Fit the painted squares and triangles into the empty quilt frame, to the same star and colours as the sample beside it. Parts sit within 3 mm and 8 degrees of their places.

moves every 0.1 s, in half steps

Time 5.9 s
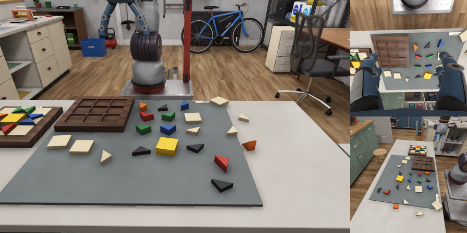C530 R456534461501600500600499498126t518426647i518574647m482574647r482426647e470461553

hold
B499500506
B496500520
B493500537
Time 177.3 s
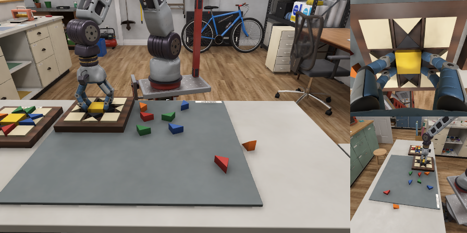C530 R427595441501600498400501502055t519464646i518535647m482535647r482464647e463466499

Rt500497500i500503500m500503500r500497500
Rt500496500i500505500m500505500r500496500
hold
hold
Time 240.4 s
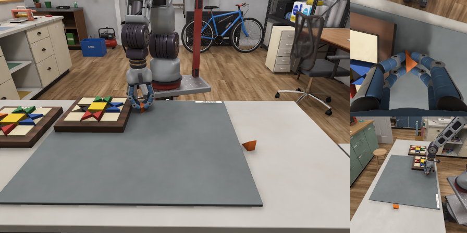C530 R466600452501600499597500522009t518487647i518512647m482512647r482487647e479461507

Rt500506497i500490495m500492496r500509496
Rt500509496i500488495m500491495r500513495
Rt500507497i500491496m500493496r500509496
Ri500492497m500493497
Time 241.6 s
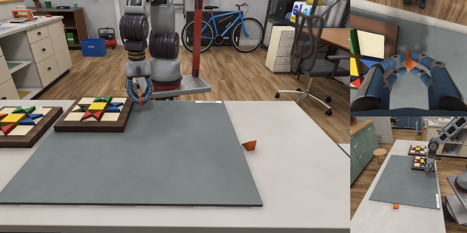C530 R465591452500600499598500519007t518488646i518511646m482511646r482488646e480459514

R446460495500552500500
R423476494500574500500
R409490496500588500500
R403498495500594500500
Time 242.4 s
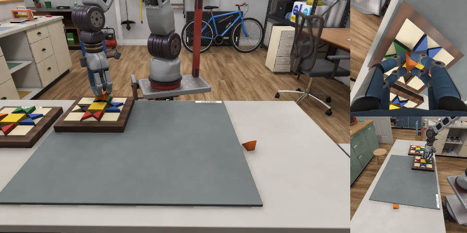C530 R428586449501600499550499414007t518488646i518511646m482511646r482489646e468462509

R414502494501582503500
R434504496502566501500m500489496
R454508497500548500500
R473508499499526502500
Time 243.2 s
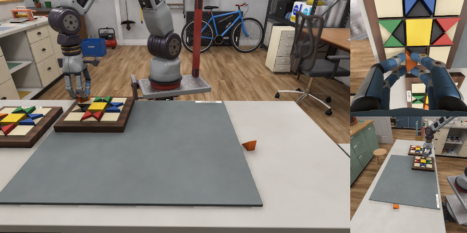C530 R412587448500600499498499400006t518489646i518511646m482511646r482489646e459465504

hold
hold
R500512500
R500524500499500502500
R500526500
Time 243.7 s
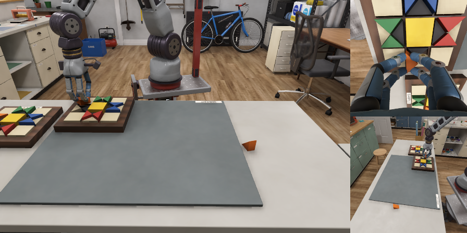C530 R412591448500600499498499400006t518489646i518511646m482511646r482489646e458466503

R502518501
R499512497
R500508496
R500508496
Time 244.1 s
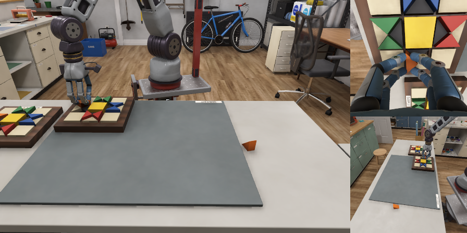C530 R412593447500600499498499400006t518489646i518511646m482511646r482489646e457467501

R500510500
R499508502
R500506500t500506498i500490496m500492497r500509497
R500502500t500502499i500497499m500497499r500503499
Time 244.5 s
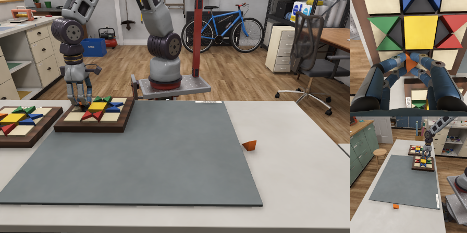C530 R412595447500600499498499400007t518488646i518511646m482511646r482488646e456467500

Rt500499500i500501500m500501500r500499500
hold
Rt500499500i500501500m500501500r500499500
hold
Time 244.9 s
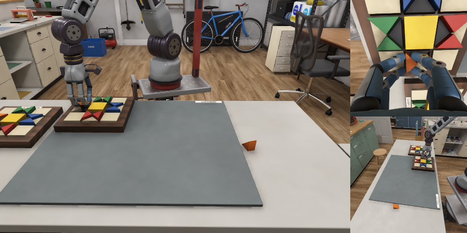C530 R412595447500600499498499400011t518486646i518513647m482513646r482487646e456467500

Rt500497500i500503500m500503500r500497500
Rt500497500i500504500m500504500r500497500
hold
Ri500503500r500498500
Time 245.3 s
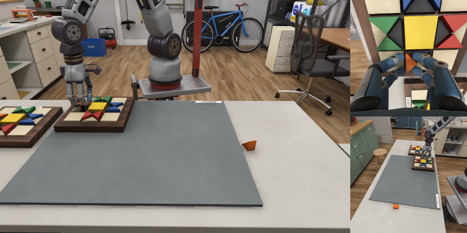C530 R412595447500600499498499400017t518483646i518517647m482517646r482484646e456467500

Rt500499500
Rt500499500m500501500
Rt500499500r500499500
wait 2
R500490500
R503480499
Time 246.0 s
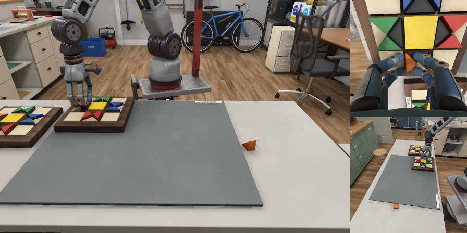C530 R412594447500600499498499400019t518482646i518518647m482518646r482482646e457467501

R517472493500504500500
R539472487500510500500t500498500i500502500m500502500r500498500
R571478475499520502500t500494500i500505500m500506500r500495500
R599488465499526502500t500493500i500507500m500507500r500493500
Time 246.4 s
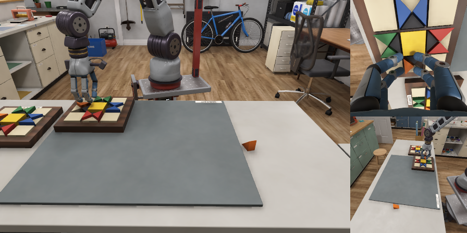C530 R420588444499600498490498401023t518480646i518520647m482519646r482481646e463464504

R616496459499530502500
R622500455499532502500
R625500454497532501500
R624500456497532501500
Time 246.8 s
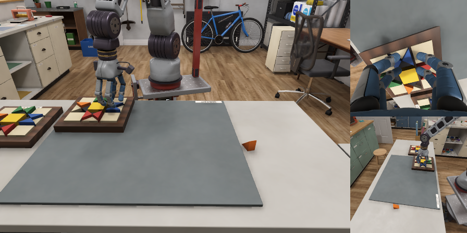C530 R447588435497600498467497406034t518475646i518525647m482525647r482475646e474463503

R624500456497534501500
R624502456497534501500
R624500456497532501500
R625500454497532501500
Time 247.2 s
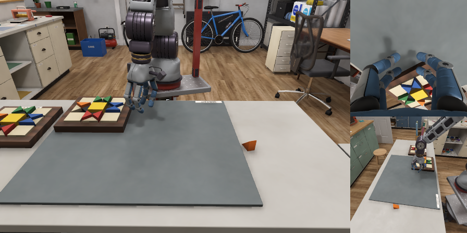C530 R474588426494600498445495417034t518475646i518525647m482525647r482475646e483463499

R625500454497534501500
R625502454496534500500
R624500456496532500500
R624500456497532501500
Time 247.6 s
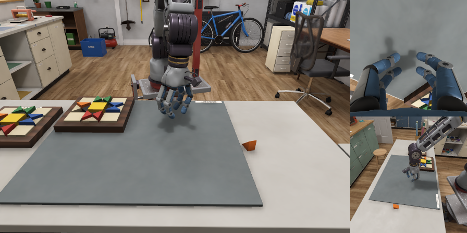C530 R502588417493600497426493433034t518475646i518525647m482525647r482475646e493467491

R624500456497534501500
R625502454496534500500
R623500454495532502500
R622502455495532502500
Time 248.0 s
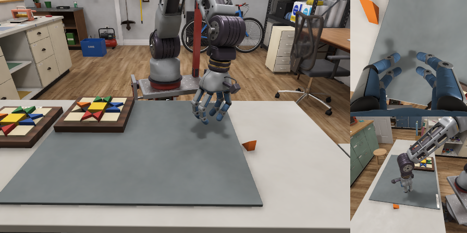C530 R529588408490599497412490453034t518475646i518525647m482525647r482475646e506473482

R618504460496530500500
R608510461496528500500
R585516469497522501500
R559522480498516499500
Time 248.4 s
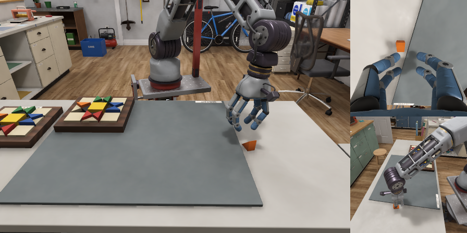C530 R552590400488599497405488472034t518475646i518525647m482525647r482475646e519483474

R532518488498510499500
R514514496
R503508499
hold
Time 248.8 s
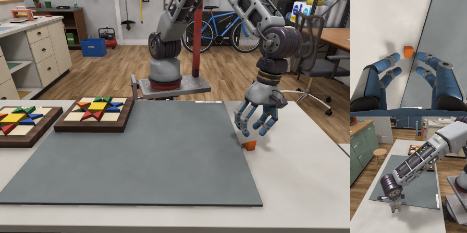C530 R557593399489599497403488477034t518475646i518525647m482525647r482475646e522486472

hold
hold
hold
R498516499500498500500
R496534498
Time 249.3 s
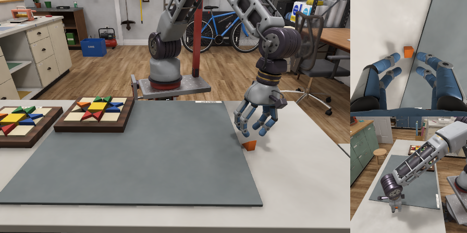C530 R556594399489599497404488476034t518475646i518525647m482525647r482475646e522486472

R494538499500498500500
R494532499
R497522501
R500512500
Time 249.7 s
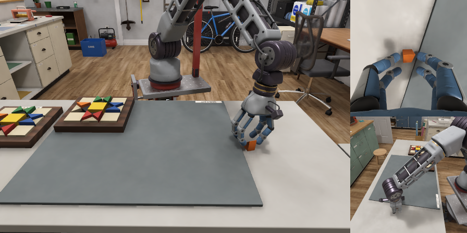C530 R555601398489599497404488475034t518475646i518525647m482525647r482475646e523488469

R500504500
hold
hold
Rt500501500i500497500m500498500r500501500
Rt500505500i500494500m500495500r500505500
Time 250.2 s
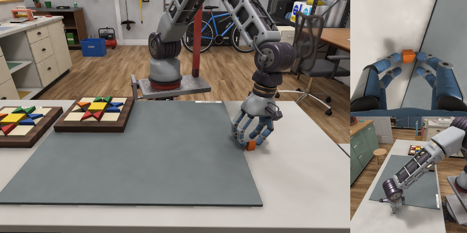C530 R555602398489599497404488475033t518475646i518525647m482525647r482475646e523489469

Rt500508500r500508500
Rt500505500i500494500m500495500r500504500
Rt500505500i500494500m500495500r500505500
Rt500499500i500499499m500495500r500504500
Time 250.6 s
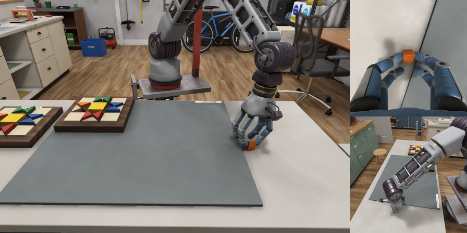C530 R555602398489599497404488475022t518481647i518519647m482519647r482481646e523489469

Rt500503499i500495498m500497499r500503499
Rt500506497i500490496m500494497r500507497
Ri500491497
Rt500507498i500491497m500495498
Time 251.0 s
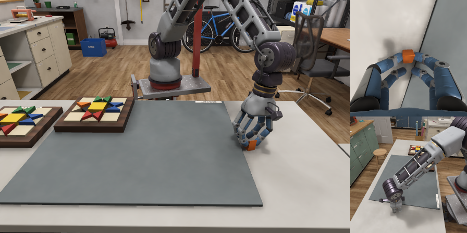C530 R555602398489599497404488475020t518482646i518518646m482513644r482488644e523489469

Rm500498500
Rr500501500
hold
R498498499
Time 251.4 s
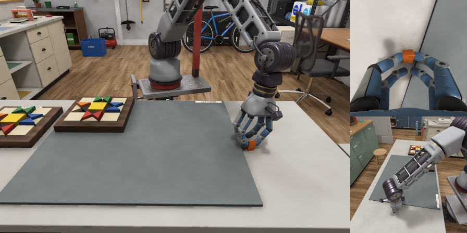C530 R555602398489599497404488475020t518482646i518518646m482511644r482490644e523489469

R490492501
R477484501
R449476502
R425476504500502500500
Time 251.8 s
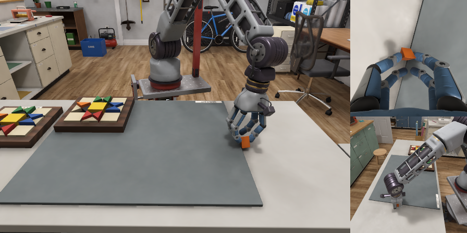C530 R548598398489599497404489475024t519478647i518518647m482511644r482490644e520486471

R420486504
R432502504i500494498
R460502503t500503499i500496499m500498499r500502500
R483502502t500497502i500505503m500504502r500495503
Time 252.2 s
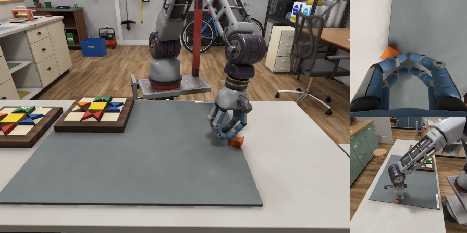C530 R536597399489599497404489476004t518489644i518508644m482510644r482490644e512482472

Rt500496502i500507503m500505502r500494503
Rt500497502i500506502r500495502
R500500500t500498501m500502501
hold
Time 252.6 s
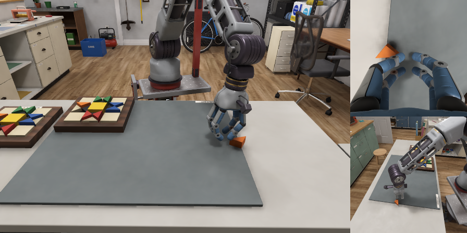C530 R536597399489599497404488476014t518485647i518515646m482515646r482485646e512481472

hold
R503490499500492500500
R505480498503482499500
R511470497505460498500
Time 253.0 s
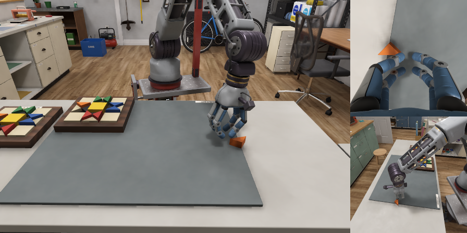C530 R536594399489599497406489466014t518485647i518515646m482515646r482485646e512481473

R516468495508436498500t500498500i500502500m500502500r500498500
R520476497509420496500t500497500i500503500m500503500r500497500
R523488495510410494500
R525494496510406494500
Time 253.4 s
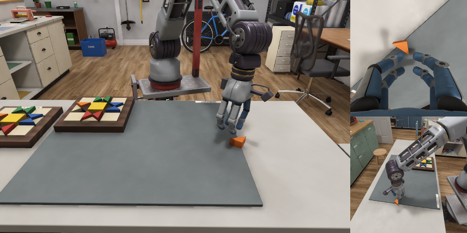C530 R541590398494600498443495418019t518482647i518518646m482518646r482482646e512480474

R525500496507406495500
R523502495506410494500
R523502495504418493500
R518502496503434495500
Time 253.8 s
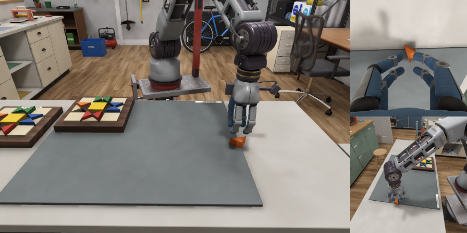C530 R546590397499600500504500400020t518482647i518518646m482518646r482482646e513482473

R513502498502452496500
R505504498501472498500
R503504499
R500504500500498500500
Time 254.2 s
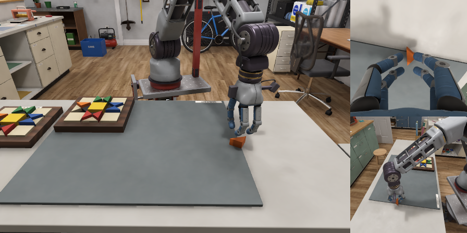C530 R548591397500600500521500402020t518482647i518518646m482518646r482482646e514482472

hold
R500500500
hold
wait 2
R500516500
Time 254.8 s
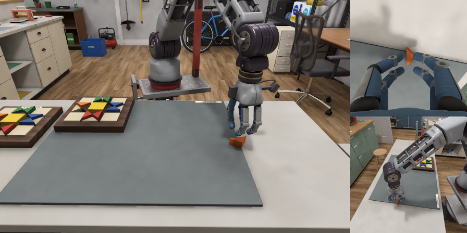C530 R548591397500600500521500402020t518482647i518518646m482518646r482482646e514482472

R500534500
R498538499
R498530499
R500522500
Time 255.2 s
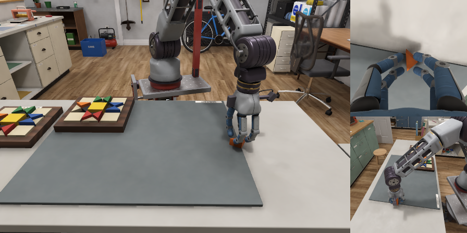C530 R548599397500600500521500402020t518482647i518518646m482518646r482482646e515485469

R500514500
hold
hold
Rt500502500i500499500m500499500r500501500
Rt500505500i500496500m500495500r500505500
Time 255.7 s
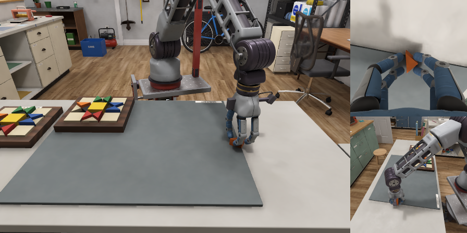C530 R548600397500600500521500402019t518483647i518518646m482518646r482482646e515486469

Rt500505500
Rt500505500i500496500m500495500r500505500
Rt500505500i500496500m500495500r500505500
Rt500505500i500496500m500495500r500505500
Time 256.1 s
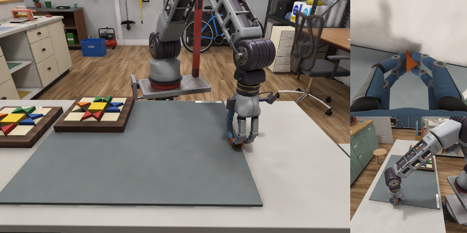C530 R548600397500600500521500402009t518489647i518514647m482513647r482487647e515485469

Rt500502499i500498499m500497499r500503499
Rt500504497i500493497m500493496r500507496
Rt500508496i500488495m500488494r500512494
Rt500509496i500487495m500487494r500513494
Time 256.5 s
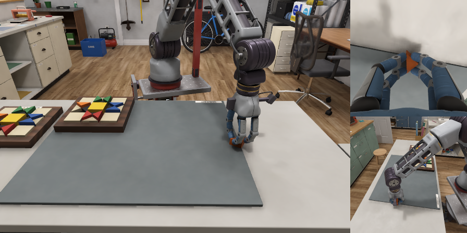C530 R548600397500600500521500402007t518490646i518513646m482511646r482489646e515485469

Rr500512495
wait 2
R491488504500508500500
R477472508498518499500
R446456516498538499500
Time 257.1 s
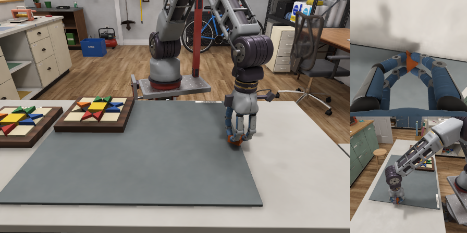C530 R545597397501600499515499401007t518490646i518512646m482511646r482489646e513483471

R416448525500558500500
R394450531500574500500
R385458535500584500500
R380474537502586501500
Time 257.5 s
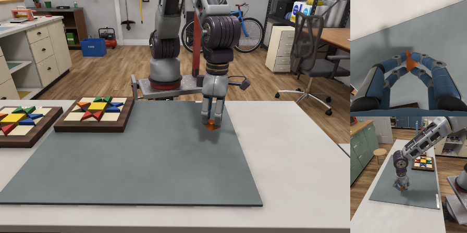C530 R524587403501600499463499407007t518490646i518512646m482511646r482489646e501473481

R380490537502586501500
R381500535500586500500
R381500538500586500500
R381500538502586501500
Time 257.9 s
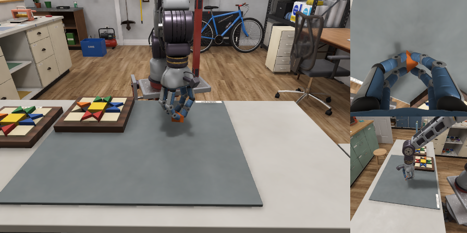C530 R497585411501600499414501449007t518490646i518512646m482511646r482489646e490468488

R382500536502586501500
R381500535501586503500
R381500535501586503500
R381500535500586500500
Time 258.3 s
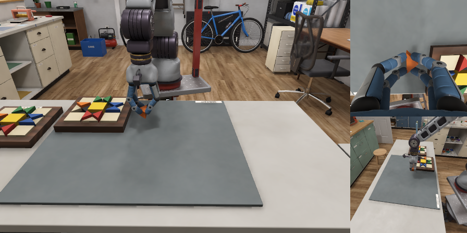C530 R471585418501600500401501511007t518490646i518512646m482511646r482489646e480466493

R381500538500586500500
R381498538501586503500
R381500535501586503500
R381500535501586503500
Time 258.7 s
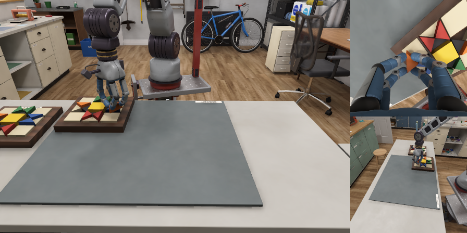C530 R445585426501600499428501570007t518490646i518512646m482511646r482489646e471465497

R381500535502584501500
R386500533500580500500
R397502530499574502500
R420506525501560503500
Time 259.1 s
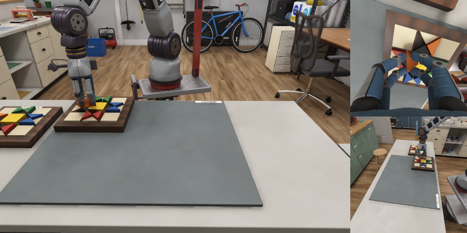C530 R420585433501600499481501598006t518490646i518512646m482511646r482489646e461467498

R443510517502542501500
R467510510502522501500
R486506504501508503500
R497502501499502502500
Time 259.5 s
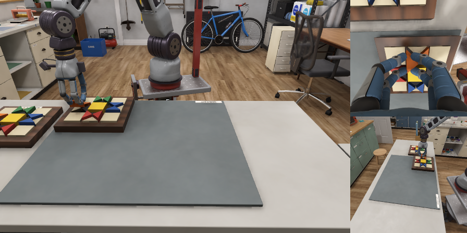C530 R412587436500600500502500600006t518490646i518512646m482511646r482489646e457469497

hold
hold
R501500498
hold
hold
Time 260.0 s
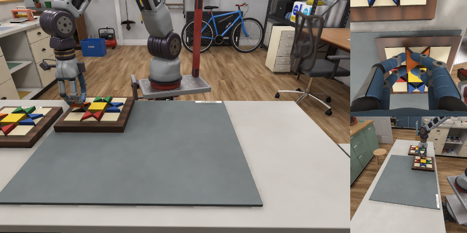C530 R412587435500600499502501600006t518490646i518512646m482511646r482489646e457469497

hold
R500512500502498501500
R502526501503496499500
R502528501
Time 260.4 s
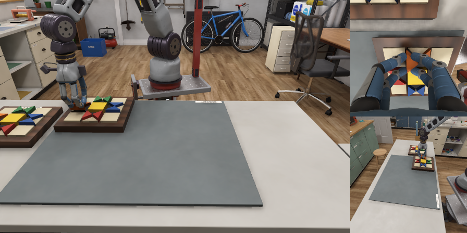C530 R412591436501600500500500600006t518490646i518512646m482511646r482489646e456469495

R501520503
R501512503i500488495r500511496
R500508504
R500508504
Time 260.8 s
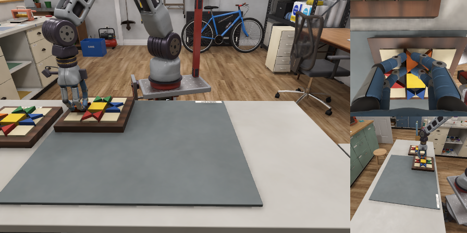C530 R412594436501600500500500600006t518490646i518512646m482511646r482489646e455470494

R499508502
R501506498
R501504498t500506498i500491496m500491497r500508497
Rt500502499i500497499m500497499r500503499
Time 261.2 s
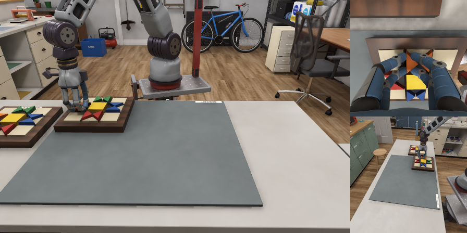C530 R412595436501600500500500600007t518489646i518512646m482511646r482489646e454471493

Rt500499500i500501500m500501500r500499500
hold
Rt500499500i500501500m500501500r500499500
Ri500501500
Rt500497500i500503500m500503500r500497500
Rt500496500i500504500m500504500r500496500
